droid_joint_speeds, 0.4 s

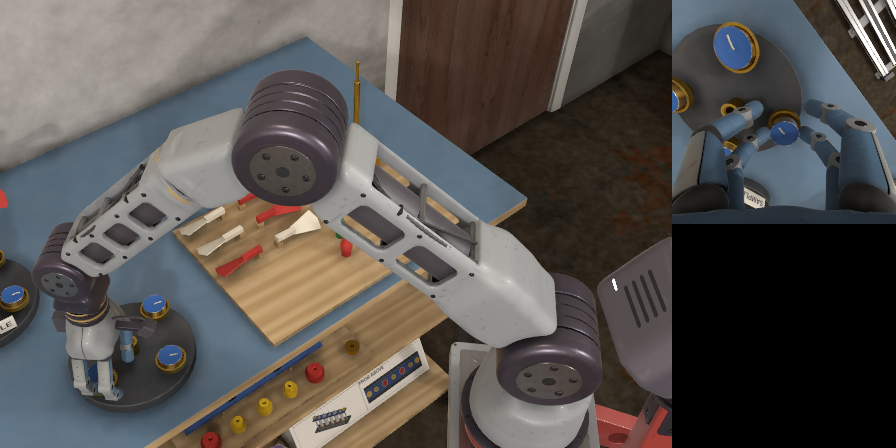R joints 1 42 94 0 45 -93, 894 -12 870, 0 0 -100, -3 100 0, 45, tips 18 -31 147, 18 31 147, -18 25 149, -18 -24 149. Torso joints 390. Camera 484 620 1906, 8 -68 -73, -99 -12 0

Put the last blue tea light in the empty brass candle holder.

[0.00, 0.03, 0.01, 0.00, -0.04, 0.00, 0.64, 0.000, 0.000, 0.000, 0.000, 0.000, 0.000, 0.000, 0.000, 0.000, 0.000, 0.000, 0.000, 0.000]
